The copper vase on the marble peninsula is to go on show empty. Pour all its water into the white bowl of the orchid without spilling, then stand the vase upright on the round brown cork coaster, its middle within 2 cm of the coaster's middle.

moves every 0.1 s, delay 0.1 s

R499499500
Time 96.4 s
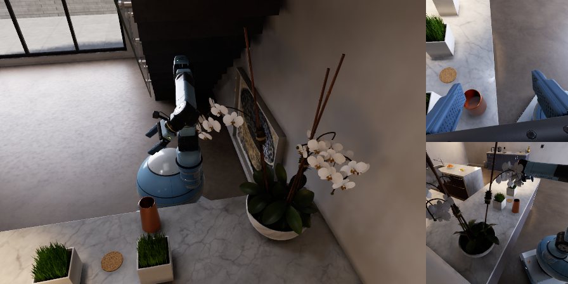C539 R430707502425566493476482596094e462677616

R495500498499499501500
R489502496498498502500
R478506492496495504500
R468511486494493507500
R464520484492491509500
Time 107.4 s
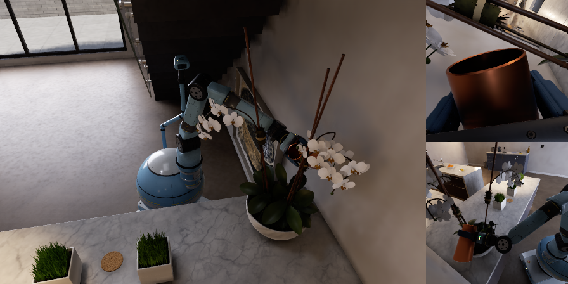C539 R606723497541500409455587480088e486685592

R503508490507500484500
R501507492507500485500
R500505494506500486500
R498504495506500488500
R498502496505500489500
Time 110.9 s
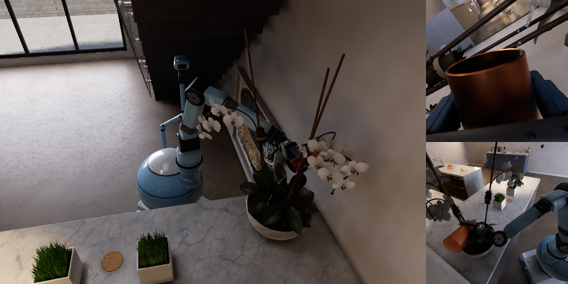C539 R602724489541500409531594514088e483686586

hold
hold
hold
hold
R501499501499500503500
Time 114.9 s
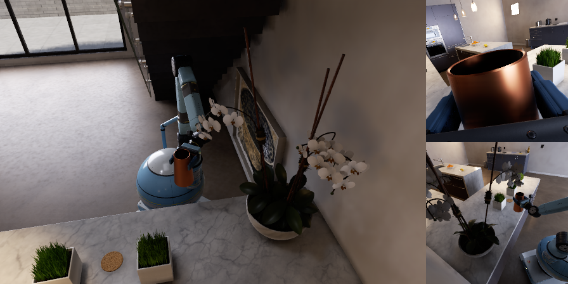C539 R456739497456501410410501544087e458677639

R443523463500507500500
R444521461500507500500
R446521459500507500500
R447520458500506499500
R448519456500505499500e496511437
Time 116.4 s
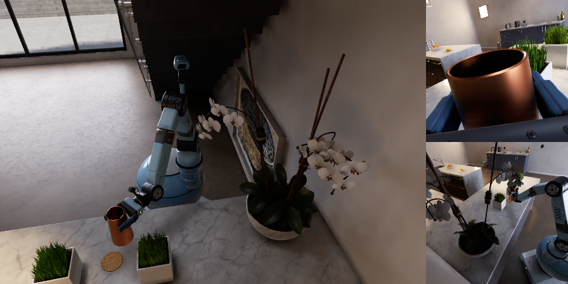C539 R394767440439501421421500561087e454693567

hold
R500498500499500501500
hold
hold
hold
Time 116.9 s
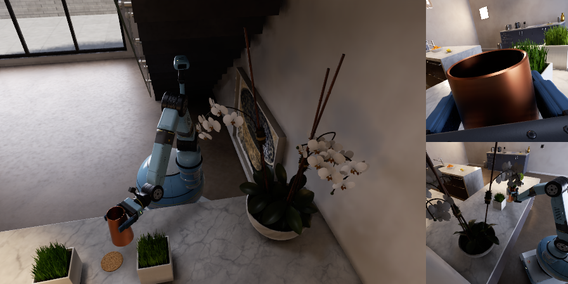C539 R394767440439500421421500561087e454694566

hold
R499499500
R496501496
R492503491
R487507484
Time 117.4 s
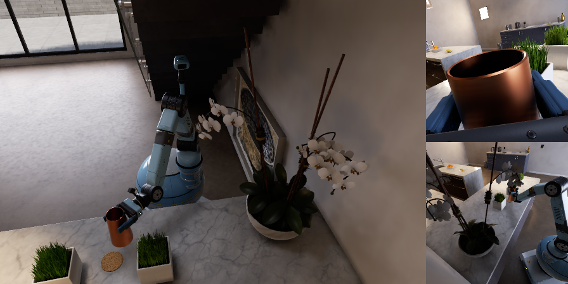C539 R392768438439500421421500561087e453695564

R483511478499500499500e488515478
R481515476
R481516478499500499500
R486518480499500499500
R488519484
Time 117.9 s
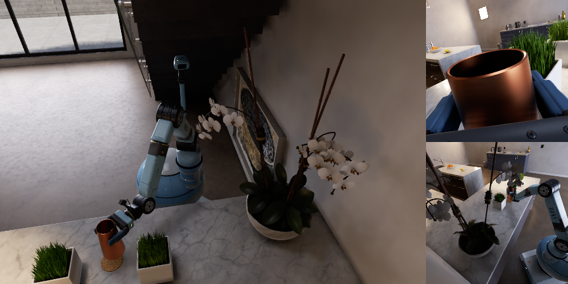C539 R383777426438500421421503562087e447704552

R491518489
R494517494
R497515497
R499514499
R500510500
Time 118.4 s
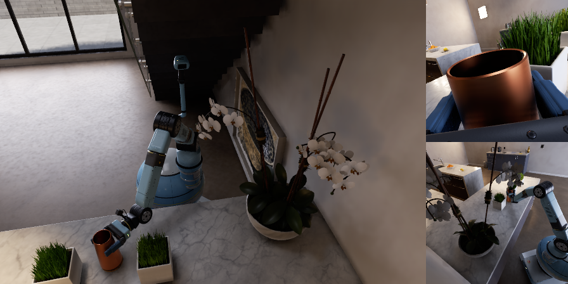C539 R380787422438500421421503562087e445710545

R500506501
R500502501
hold
hold
R499502501500500499510
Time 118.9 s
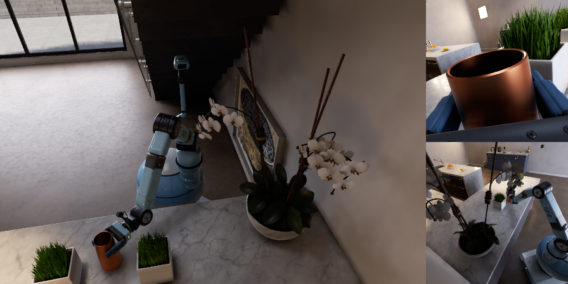C539 R381788422438500421421503562087e445711544

hold
hold
hold
hold
hold
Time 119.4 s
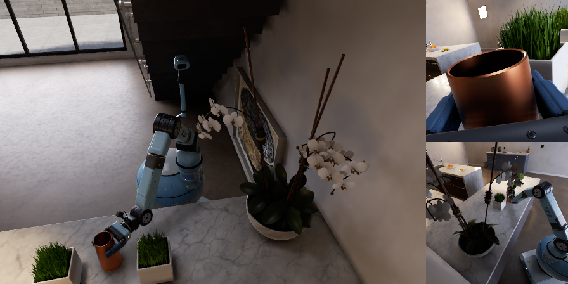C539 R380788423438500421421503562087e445711544

hold
hold
R502496502
R505492507
R511486514
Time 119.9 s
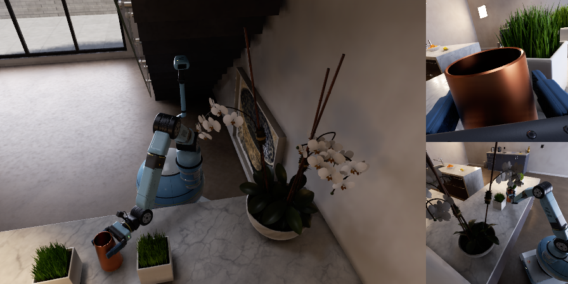C539 R381788424438500421421503562094e445710545

R516478520
R521470526
R522465530
R522464530
R520466527
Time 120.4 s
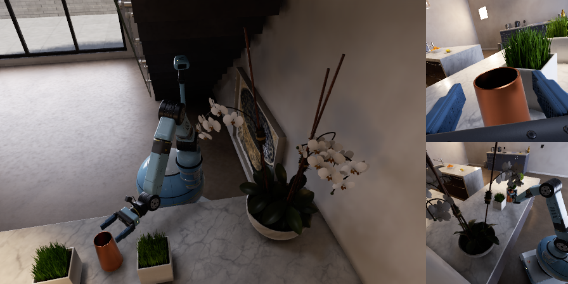C539 R392773437439500421421503561094e452697561

R516472521
R511479515
R506488508
R502494503
R500498500
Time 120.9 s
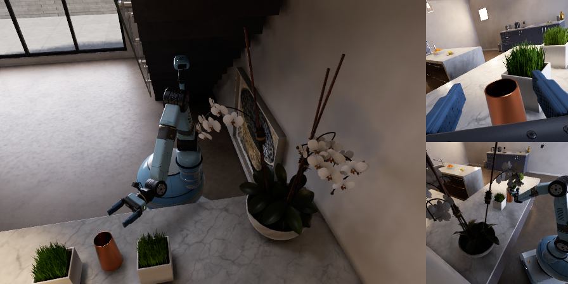C539 R397764444438500421421503562094e455691572

hold
hold
hold
hold
hold
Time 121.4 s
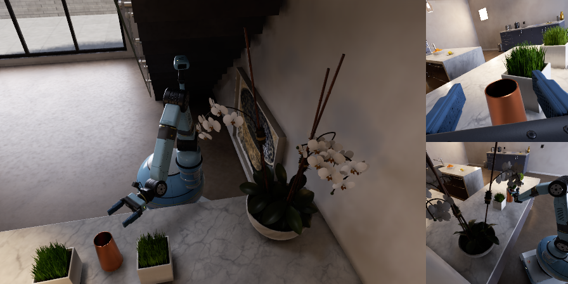C539 R397764444438500421421503562094e455691572

hold
hold
hold
hold
hold
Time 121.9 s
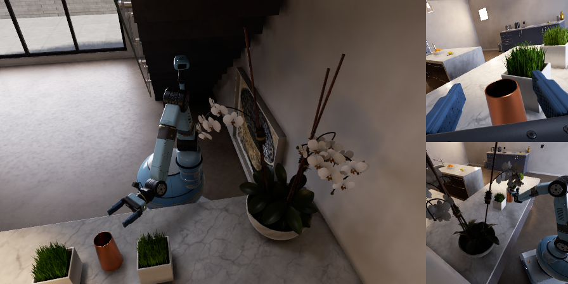C539 R397764444438500421421503562094e455691572

hold
hold
hold
hold
hold
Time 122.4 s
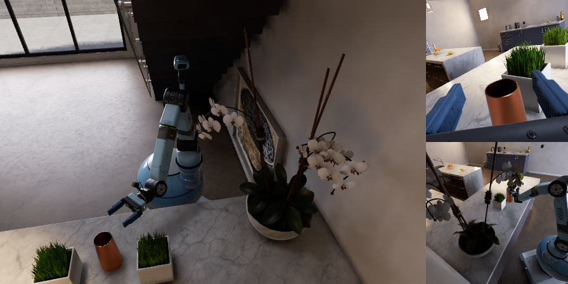C539 R397764444438500421421503562094e455691572

done
